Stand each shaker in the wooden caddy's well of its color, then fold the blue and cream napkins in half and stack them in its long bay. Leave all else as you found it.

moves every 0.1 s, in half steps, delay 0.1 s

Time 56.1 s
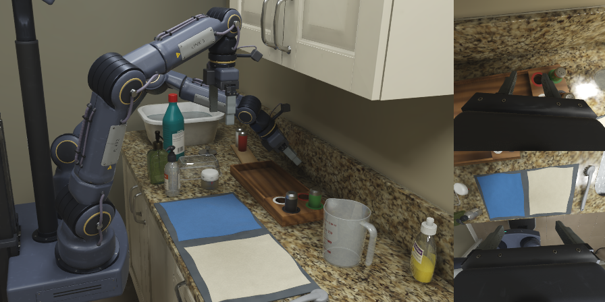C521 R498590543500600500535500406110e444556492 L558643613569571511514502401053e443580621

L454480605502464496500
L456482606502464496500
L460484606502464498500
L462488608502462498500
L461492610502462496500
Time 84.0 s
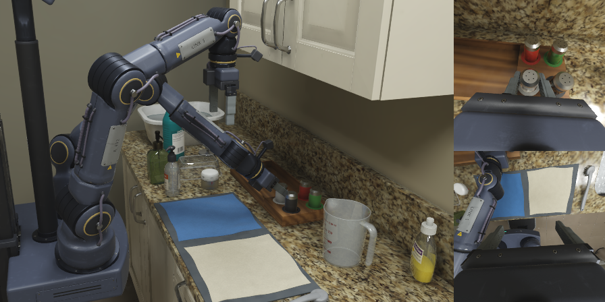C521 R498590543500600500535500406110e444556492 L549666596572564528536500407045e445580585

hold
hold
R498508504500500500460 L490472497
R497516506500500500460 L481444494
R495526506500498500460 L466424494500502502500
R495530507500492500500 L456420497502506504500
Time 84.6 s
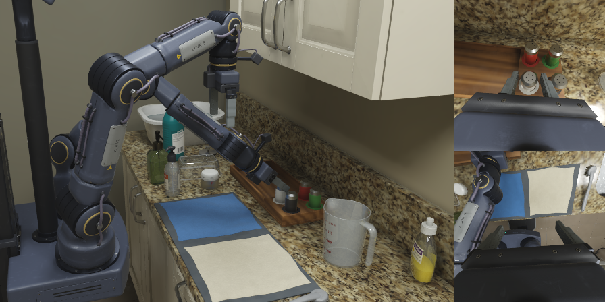C521 R498593544500600500535500406103e444556492 L547659595572564528536500407046e442577587

R495530509500480500460 L452426499505518511500
R495526509500470500500 L454442499508528515500
R495528507500464502500 L452450501510532519500
R495530507500462502500 L448450500510534519510
R495534507500462502500 L441454501508534519500
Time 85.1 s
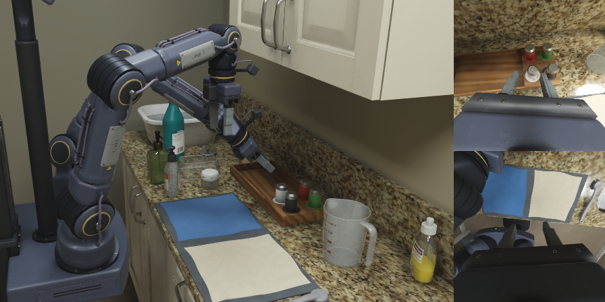C521 R498601545499600500556500417056e444556491 L535642594568571517515509402046e429565603

R495534509500462502500 L441460503508532519500
R495534509500462502500 L441470505510532521500
R497532510500464500500 L441480507510534521500
R499530510500468500500 L441494507510534521500
R499526510502472500500 L443504508508534519500
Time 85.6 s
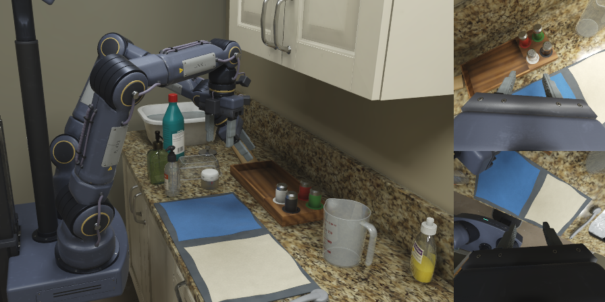C521 R497610548498600499580501440056e445557491 L520634595558581505484517403056e417561618

R501526508502472498500 L445512510510534519500
R501526508500474498500 L444518512510532521500
R501526510500474498500 L444526512510532521500
R503528510502474498500 L446530512508532519500
R501532508502474498500 L446532514508534519500
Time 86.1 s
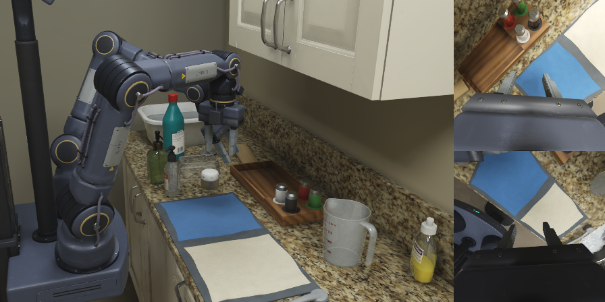C521 R498617551499600499592501462056e447557492 L506639598543590497452519414056e412561626

R501536508500472498500 L450532514510534521500
R501546510500470498500 L452534515510534521500
R501556512500468500500 L454536515510532521500
R501568512500466500500 L456538517510532519500
R500574514502464498500 L460538518510532519500
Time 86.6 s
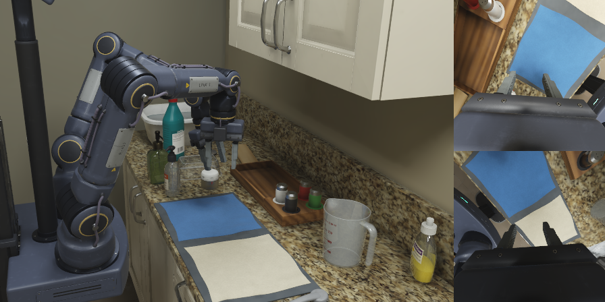C521 R499630553499600499599501488056e450558493 L494648602524597494426514434056e411563631

R500584514502460498500 L462538516508534519500
R501582512500460500500 L468536516508532519500
R499578510500460500500 L470534515510532521500
R499568508500464500500 L476532513510530519500
R499570508500476498500 L479534510507522513500
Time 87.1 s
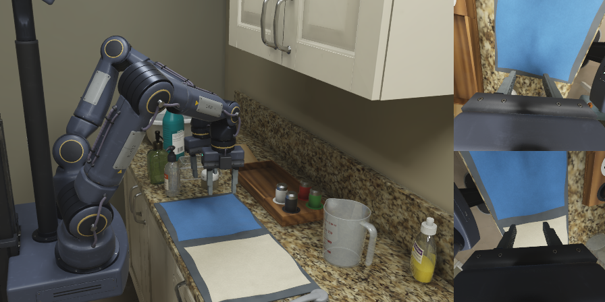C521 R499651557500600500597500523056e458562497 L485658606505600498409504460056e415566634

R497574508500486498500 L483540508503512506500
R497562506 L487538507502504502500
R500546502 L492532503
R498524500502500500500 L496518502500500500500
R498508498
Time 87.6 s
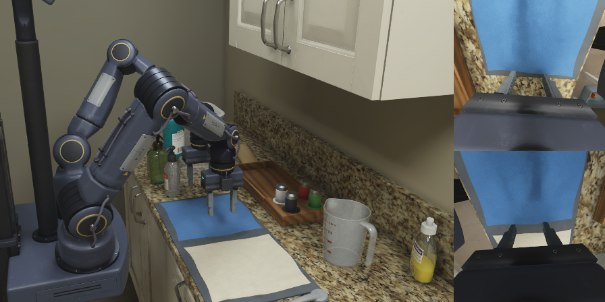C521 R499666558500600499595500532056e465565501 L482666608500600500405500468056e420568635

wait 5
R498498500 L498500498
hold
R496498500
hold
R498498500
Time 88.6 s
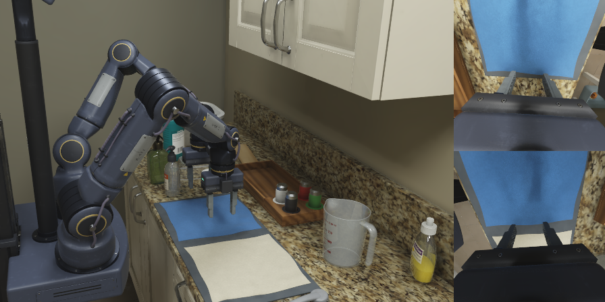C521 R499667558500600500595500532056e465566501 L482667608500600500405500468056e420569635

R498502500 L498502500
R496520498 L496520500
R496542496 L494540499
R496554496498502500500 L496552500500502500500
R494552495 L496550500
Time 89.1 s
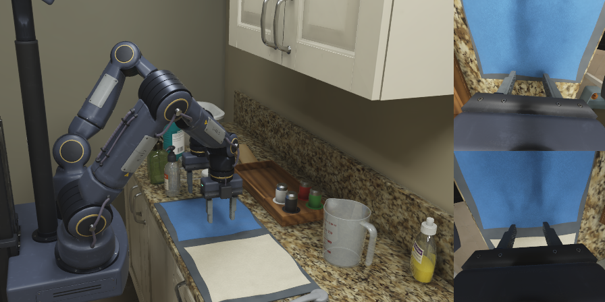C521 R499671558500600500595500532056e467567502 L482672608500600500405500468056e422570635

R496542498 L496540500
R496526498 L496526500
R498514498 L496514500
R498508500 L498508498
R498506500
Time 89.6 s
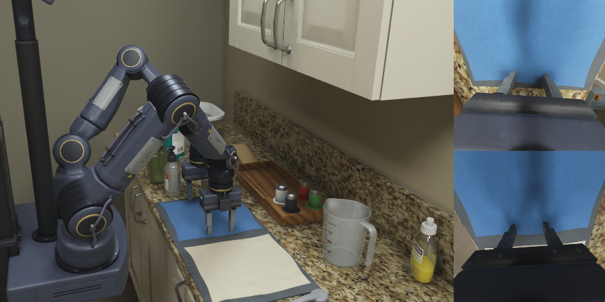C521 R498681557500600499595500532056e471570506 L482681608500600500405500469056e427573635

R498504500500500500490 L498504498500500500490
R498504500500502500490 L498504498500502500490
R498502500502502500490 L498502498500502500490
hold
R498502500500502500500 L498502500500502500490
R498502500500502500490 L498500500500500500490
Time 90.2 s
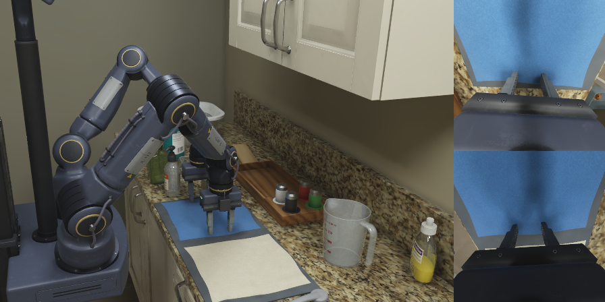C521 R498681557500600500595500531046e471570505 L482681608500600500405500469047e427573635

R498500500500500500490 L498500500500500500490
R498502498500500500490 L496502500500500500490
R498502498500500500490 L496502500500500500490
R498500498500500500490 L496502500500500500490
R498502498500500500490 L498500500500500500490
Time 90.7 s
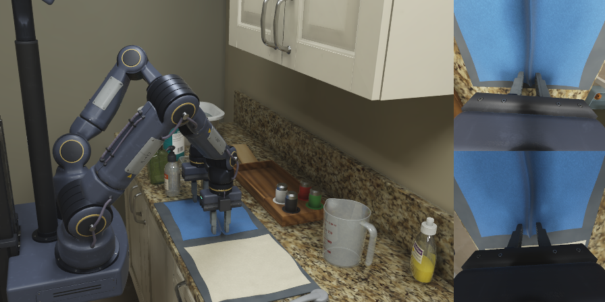C521 R498681557500600500595500530027e471570505 L482681608500600500405500469023e427573635

R498502500500500500491 L498502500500500500491
R498502500500500500491 L498502500500500500493
R498502500500500500495 L498502500500500500495
hold
hold
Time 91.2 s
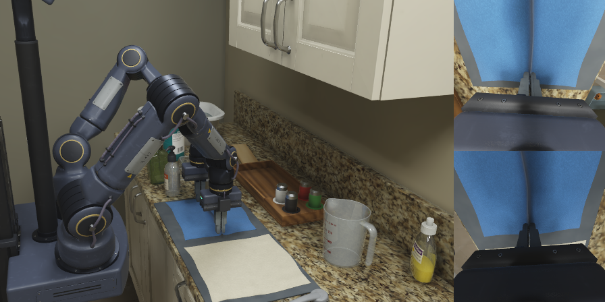C521 R498681557500600500595500530002e471570505 L482681608500600500405500469002e427573635

R498486498 L498486500
R498468498 L498468500
R500442500 L498442500
R498422500 L498422500
R498410498 L498408500
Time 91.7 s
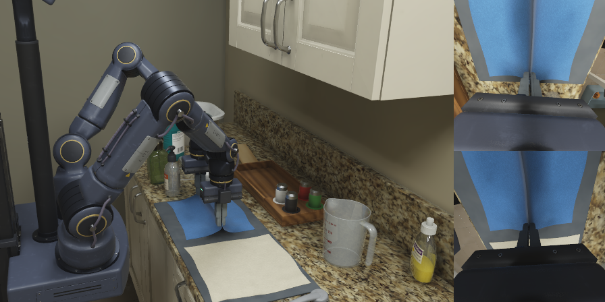C521 R499672557500600500595500530002e468568503 L482672608500600500405500469002e423571635

R498404500 L498404502
R502402504 L501402506
R509402511500500498500 L507404513
R521412529503500490500 L519412530503500490500
R535422550506500481500 L534422552508500479500
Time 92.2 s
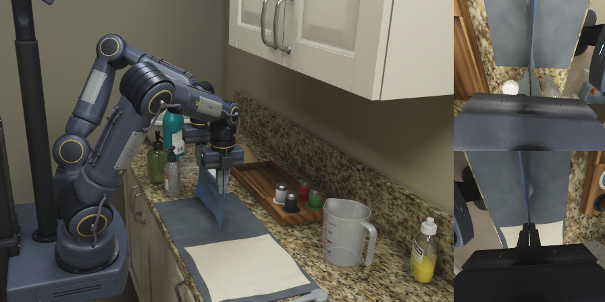C521 R500647559501600501595498530002e459562497 L483647610501600500405501469002e412564634

R548434572509498471500 L546434574511500471500
R557452583510498467500 L553452585512498469500
R562464594512498467500 L560464593512498467500
R560476595512500467500 L558474595512498467500
R558486595510498469500 L553484597510498469500
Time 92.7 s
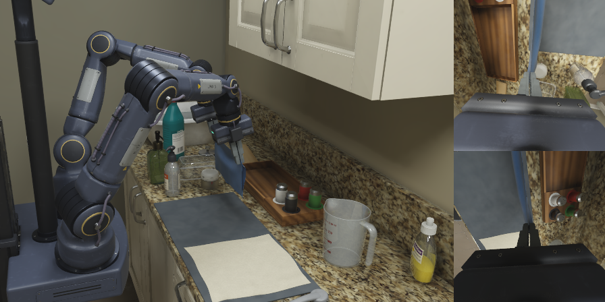C521 R514633580526596510591472530002e460562505 L496633631527596510409528470002e404562635

R557492597510496469500 L553492599509498471500
R564500596510496469500 L562500596509496471500
R571508587509498471500 L567508586509496471500
R580516576509498475500 L578514575509498473500
R587522564506498479500 L585520564506498479500
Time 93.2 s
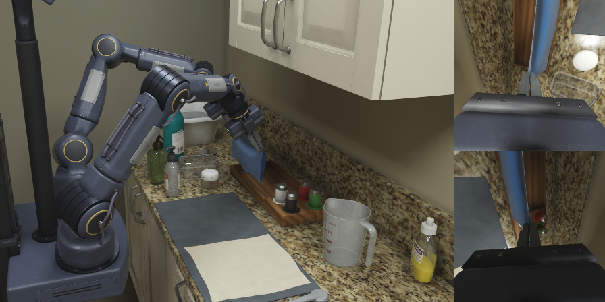C521 R530633605549585518580447529002e465568523 L512633655550585518420553471002e406565639

R595526553506498483500 L591526553506498485500
R598528545506498485500 L594528543506498487500
R593528535506500487500 L591526532506500487500
R582524525503500488500 L580524525503500488500
R560518517503500490500 L558518517503500492500
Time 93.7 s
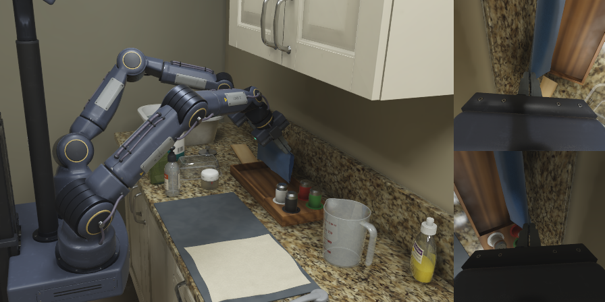C521 R554640618560577522572436527002e474583539 L536640668560577522428564473002e423576644

R541514509 L539512508503500494500
R522506500500500496500 L520504500
R508502497
L498498498
hold
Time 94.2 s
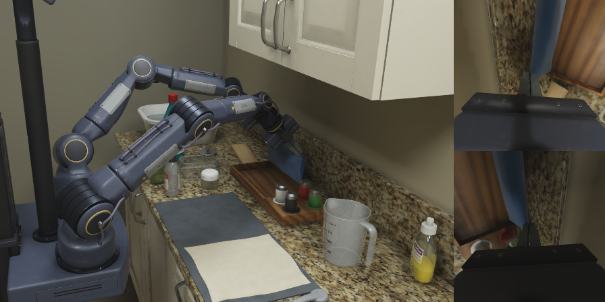C521 R562642620562575523570433526002e478591544 L543642670562575523430566474002e430583645

hold
hold
hold
hold
hold
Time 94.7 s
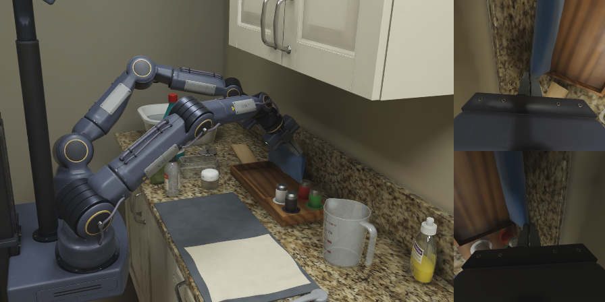C521 R562642620563575523570433526002e478591544 L543642670563575523430567474002e430583645

R498496496 L498498496
hold
R496498496
hold
R498498496
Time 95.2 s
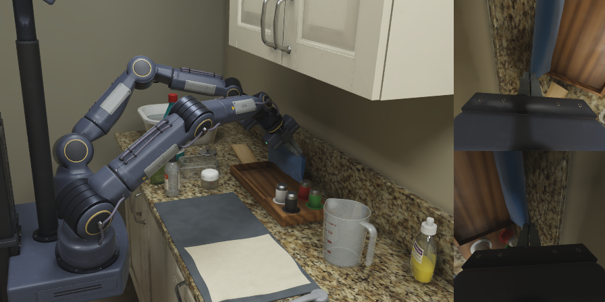C521 R562642620563575523570433526002e478591544 L543642670563575523430567474002e430583645

hold
hold
hold
hold
hold
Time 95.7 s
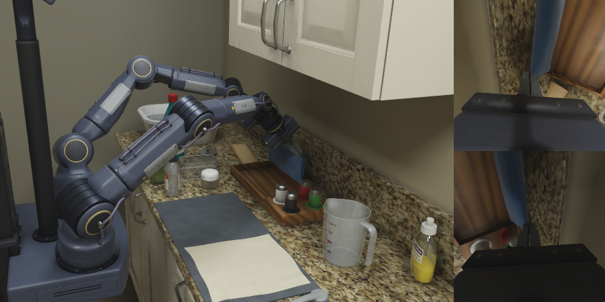C521 R562642620563575523570433526002e478591544 L543642670563575523430567474002e430583645

hold
R500518496 L500516498
R502538496 L500536498
R501552494502500498500 L498552498502498500500
R495552493 L493554495
R479546488 L477548489
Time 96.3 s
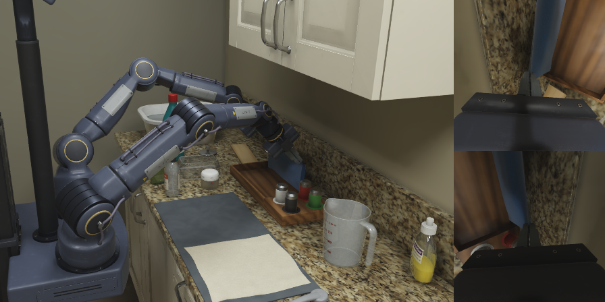C521 R562651620563574524569433526002e479592544 L544650670562575523430567474002e432584645

R466538482500500502500 L463538486
R456530481 L456528483e482484500
R454530481e491480489 L452528482500500502500
R454530481e489480491 L454530483
R458530479500500502500e489482495 L458530483
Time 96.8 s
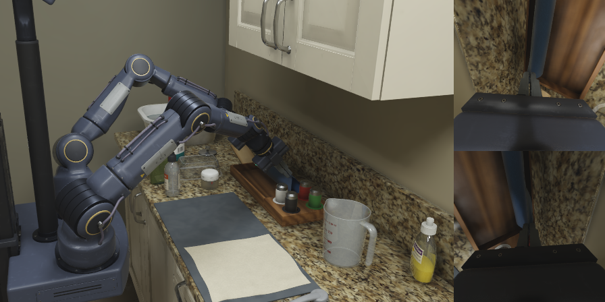C521 R553660616562574524570433526002e477587541 L534660666562575523430566474002e428581645

R464530482 L463528486500498502500
R469528486498500502500 L467528488
R473528487498500502500 L473528491500500502500
R475530487 L475528489500500502500
R479528490500500502500 L479528492
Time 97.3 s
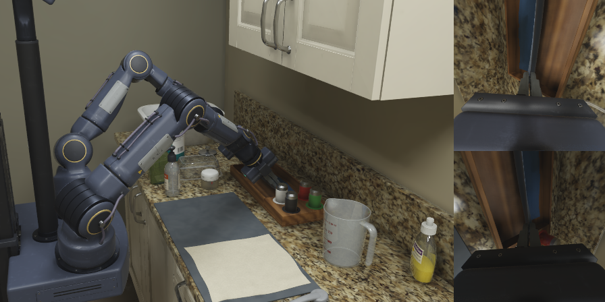C521 R545668612561576524571434527002e473583542 L526668663561576523429565473002e427577641

R483526490 L481526492500500502500
R491516493 L489514495
R494506495498500500526 L494504499500500502526
hold
hold
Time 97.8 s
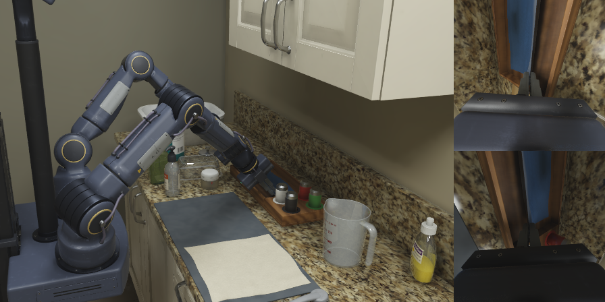C521 R542673611560576523571435527003e472583543 L523673662560577522428564473003e428577639

hold
R498496500
hold
hold
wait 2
R487476488 L487474488
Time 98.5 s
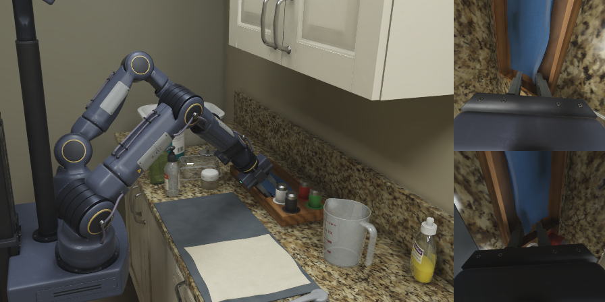C521 R542673611560576523571435527028e472583543 L523673662560577523428564473028e428577640

R472454477 L477452475
R461442451499500506500 L472440446500500502500
R458446425497502512500 L477444421497500508500
R461454403494502517500 L483450403496500514500
R459464399494502519500 L485460400496500516500
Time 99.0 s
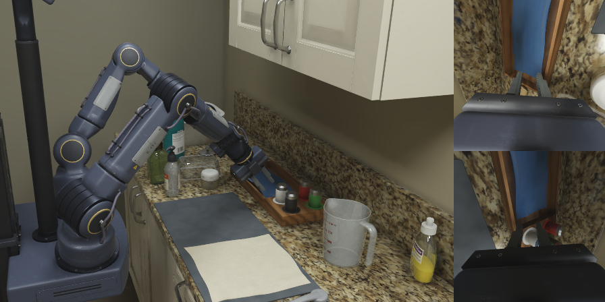C521 R535663602558579522574438527028e468573532 L518662653558578522427562472028e421569635

R462468393494502519500 L488462394494502515500
R466474391494502519528 L488466392494502515528
R472480392494500519500 L490470390494500515500
R476488391494500519500 L491474388494500515500
R480494389492502521500 L493478388494500517500
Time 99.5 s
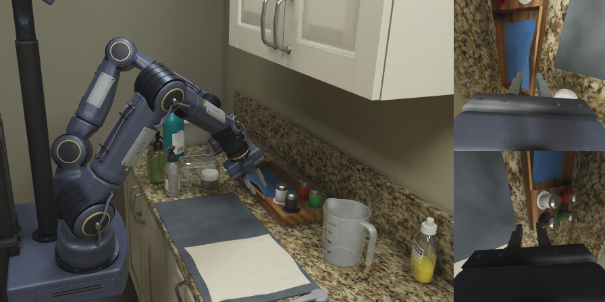C521 R527655575544588517583452530033e463564508 L515653626547586518419550470028e420565628

R485498388492502521500 L493480388494502519500
R491502388492500521500 L493484386492502519500
R495508389494500519500 L493488388492500519500
R497510389494500519500 L493492388494500519500
R497510389492500519500 L491496388494502519500
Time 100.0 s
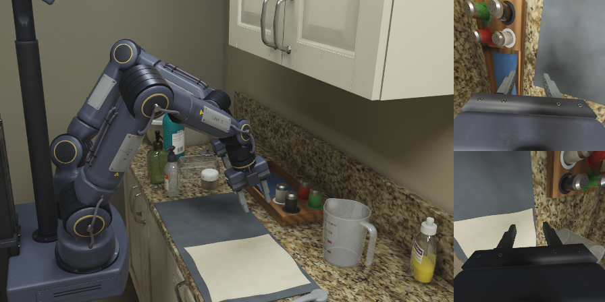C521 R524655546528595511590470532056e458562491 L514649596532594512412534468056e427566618

R497510387492502519500 L489502388492502519500
R498510391494502517500 L488510390492500517500
R498510391494500515500 L486518392494500517500
R498510393494500515500 L482524391494502517500
R498512397494502515500 L480532395492502519500
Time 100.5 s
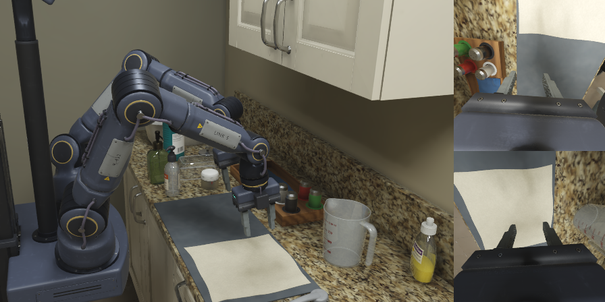C521 R524658517512599505594487533056e455563482 L512650567515599506407517467056e439572604

R497516399492502517500 L479542399492502521500
R498522413494502513500 L484550414494500515500
R498528433497500508500 L488554432497500510500
R497528459 L492548463
R498526482498500500500 L494542483
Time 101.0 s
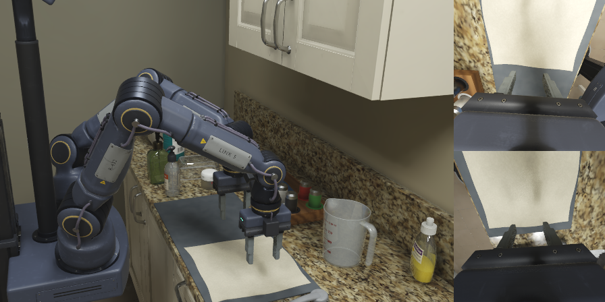C521 R524664493500600501595500532056e457566478 L508662542501600501405501467056e449583590

R498514496 L496522498
L498506502
hold
hold
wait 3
R495498506 L498498504
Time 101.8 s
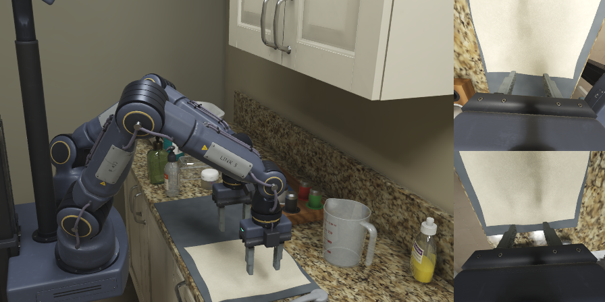C521 R524668490500600500595500532056e459567477 L508668540500600501405500468056e450586588

L497498506
hold
R498498502
hold
R498500502 L496500500
R498516502 L496516502
R498536500 L494538503498500500500
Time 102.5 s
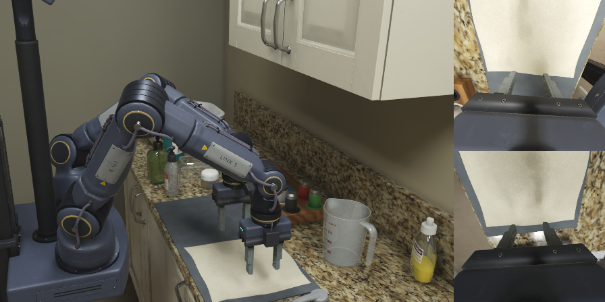C521 R524668491500600500595500532056e459567477 L508668541500600501405500468056e450585589

R498550500 L493552505
R498550500 L496552504498502500500
R496538500 L496542502
R496524500 L496530502
L496518502
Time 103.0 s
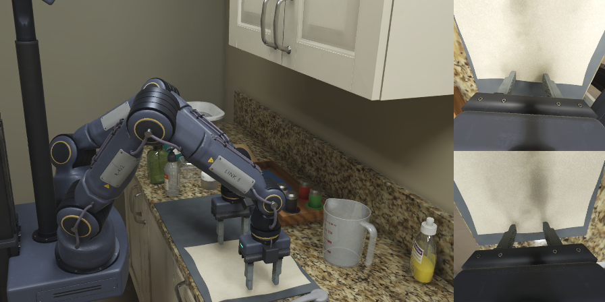C521 R524679491500600500595500532056e465571477 L507679541500600500405500468056e453589589

R498502502 L498510502
R500502502 L498508502
R500504502500500500460 L498506502500500500490
R498502500500502500490 L498504502500500500490
R498502500500502500490 L498502502500502500490
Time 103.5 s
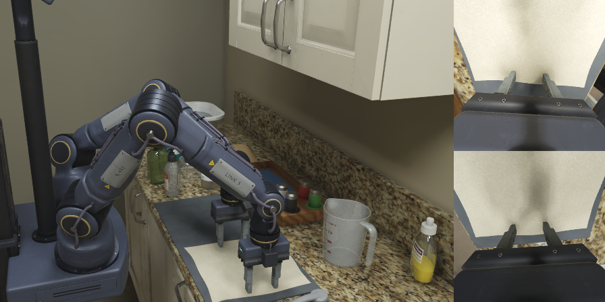C521 R524681491500600500595500532056e466571477 L507681541500600500405500468056e453590589

R498502502500502500490
R498500502500502500490 L496502502500500500490
R496500502500500500490 L496502502500500500490
R496502500500500500490 L496502502500500500490
R496502502500500500490
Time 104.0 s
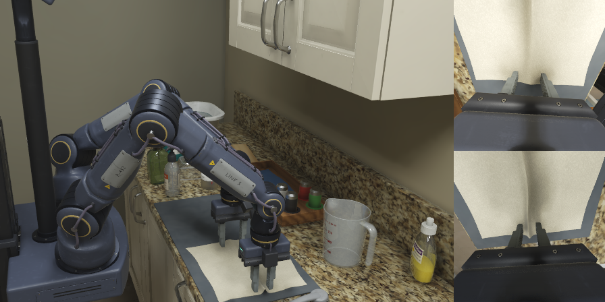C521 R524681491500600500595500531019e466571477 L507681541500600500405500469047e453589589

R498502502500500500495 L498502502500500500490
R498502502500500500495 L498502502500500500490
R496502500500500500492 L498502502500500500490
R496502500500500502490 L498502502500500500490
R496502502500500500495 L496502502500500500491
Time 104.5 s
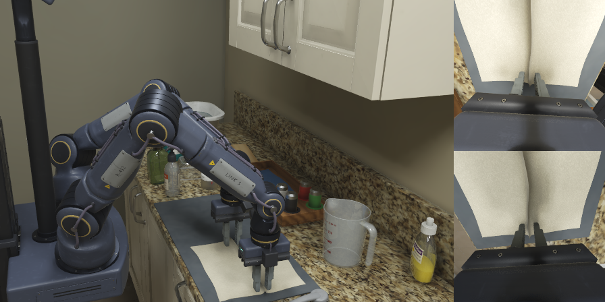C521 R524681491500600500595500531010e466571477 L507681541500600500405500469019e453589589

R498502502500500500495 L496502502500500500491
L498502502500500500495
L498502502500500500495
hold
hold
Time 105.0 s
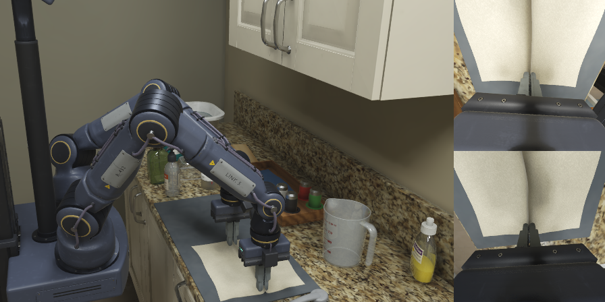C521 R524681491500600500595500531002e466571477 L507681541500600500405500469002e453589589

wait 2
R496484502 L498486502
R496464502 L498466502
R498436500 L496438500
R498416500 L496416502
R498402500 L498402502
R498400504 L497400506
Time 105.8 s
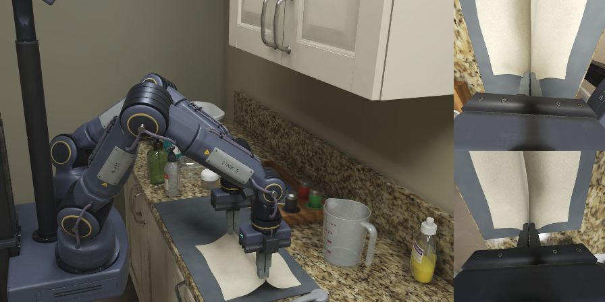C521 R524669491500600500595500531002e460567477 L507669541500600499405500469002e450585590

R500398514 L498398516
R501404530 L498404532
R503420559501500492500 L503420561503500492500
R508440585504500484500 L506440587506500485500
R508458604506498481500 L508456606508500481500
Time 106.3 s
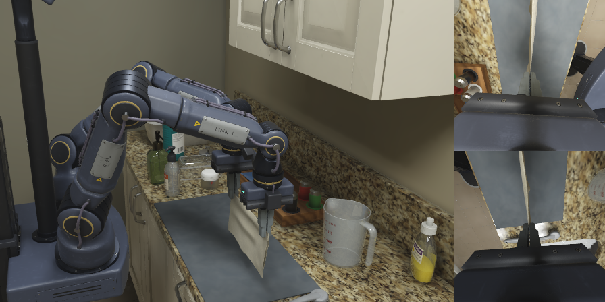C521 R525647495500600501595499530002e451562479 L507647546501600499405501469002e443576595

R507470612506498483500 L507470614508500483500
R507474616506500485500 L505474615508498485500
R505474613506500485500 L501474613506498487500
R503472615506498481500 L501470615506498483500
R501470615506498479500 L499470615508500479500
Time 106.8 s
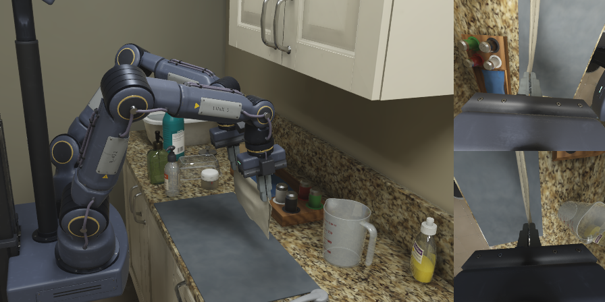C521 R527637522515599505594484531002e451561484 L509637573516599506406517469002e431567610

R499470615509498477500 L499468615509500477500
R499470613509498475500 L499466613509498477500
R498468610509498477500 L497466612508498479500
R497466612509500477500 L497466612508498479500
R501468613509500477500 L499468613509498477500
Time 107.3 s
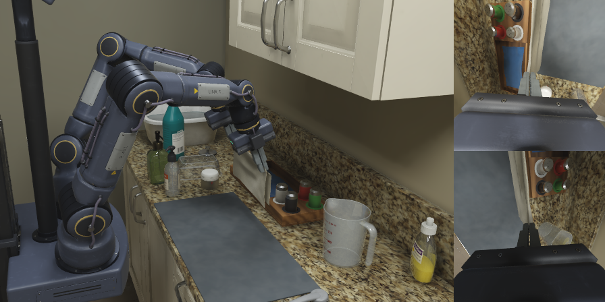C521 R527628555536593513587462530002e453560491 L510628606536592513413538470002e415561622

R505472613507498475500 L503470615509498475500
R513478612509498473500 L513478612509498473500
R523488613509498471500 L524488611509498473500
R538502609509498475500 L536500609509498477500
R549514602506498481500 L547512602508500483500
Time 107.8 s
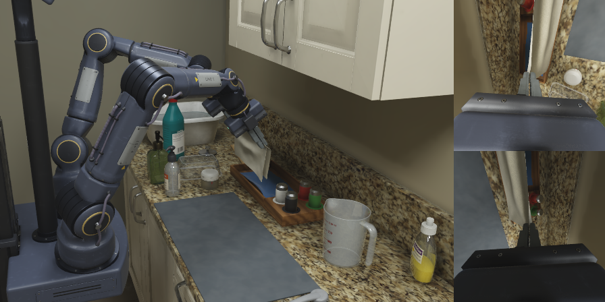C521 R530622585555581520576441527002e459561507 L512622636555581520424559473002e403559629

R560526593 L558526593505500489500
R565538582503500494500 L563536582
R572548571 L569544570
R576554561 L574550561500498498500
R575554547500498498500 L571552548
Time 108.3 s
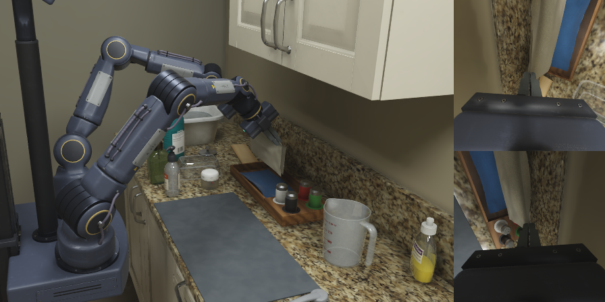C521 R545630609562575523571434526002e470573529 L527630660562575523429566475002e415567637

R567548534 L562546535
R552538522 L548536524
R535526512 L533524514
R518512502 L516510504
hold
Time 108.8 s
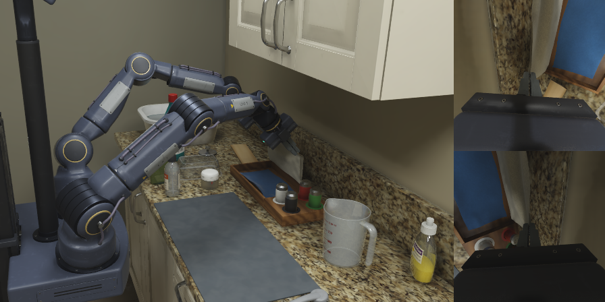C521 R560641619562575523570434527002e478589542 L542641669562575524430566474002e430580641

L498496496500500498500
R498500496 L498498498
hold
hold
hold
